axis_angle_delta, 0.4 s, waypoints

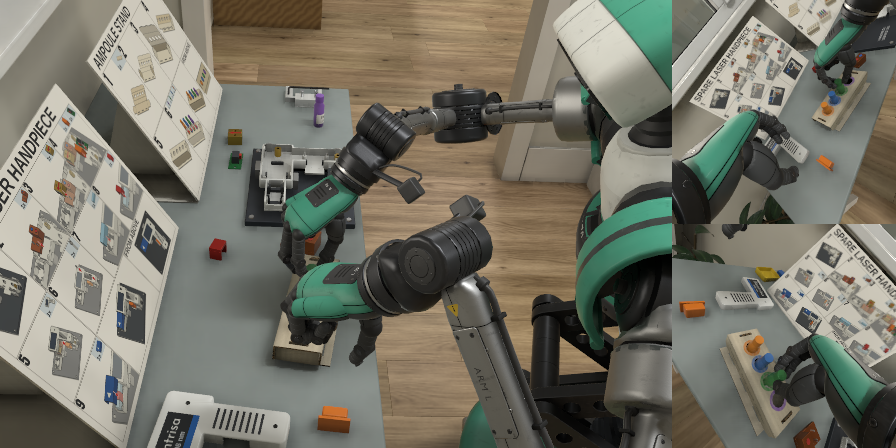R 527 108 81, 1 5 -100, 73 68 4, 9, tips 15 33 124, 24 58 126, 6 55 125, -10 43 55, -22 42 51. L 443 309 176, 1 0 -100, -96 30 -1, 44, tips 15 -17 124, 24 -76 126, 6 -76 126, -10 -40 66, -22 -39 59. Base. Camera 346 774 723, 17 -76 -63, -96 -27 6

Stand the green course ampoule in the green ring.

right position: 0.1 0.0 -1.0; rotation: 0.39 -0.62 -0.69 0.1; gripper: 1.0; thumb: 0.0 -0.1 0.0; index: 0.0 0.1 0.0; middle: 0.0 0.1 0.0; ring: 0.0 0.0 0.0; little: 0.0 0.0 0.0
left position: 0.0 0.0 0.0; gripper: 4.4; thumb: 0.0 0.0 0.0; index: 0.0 0.0 0.0; middle: 0.0 0.0 0.0; ring: 0.0 -0.1 0.0; little: 0.0 0.0 0.0
base: 0.0 0.0 0.0
